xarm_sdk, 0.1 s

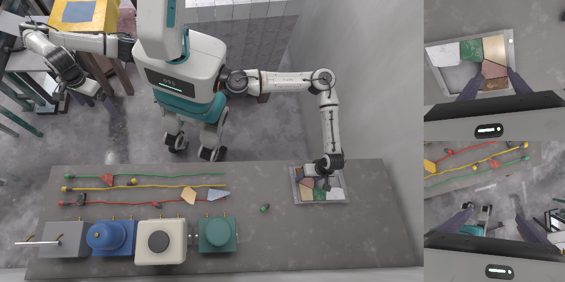R 330 -220 325, 0 0 -100, 0 -100 0, 128. L 190 669 31, 0 0 -100, 39 -92 0, 73. Camera 621 348 1120, -37 -13 -92, -37 93 2
right.set_servo_cartesian([329.7, -220.0, 325.0, -180.0, 0.0, 0.0])
right.set_gripper_position(850)
left.set_servo_cartesian([190.5, 669.2, 30.6, 179.9, 0.1, 22.8])
left.set_gripper_position(487)

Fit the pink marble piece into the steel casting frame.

right.set_servo_cartesian([329.8, -219.8, 325.1, -180.0, 0.0, 0.0])
left.set_servo_cartesian([190.5, 669.2, 29.6, 180.0, 0.1, 22.8])
left.set_gripper_position(583)
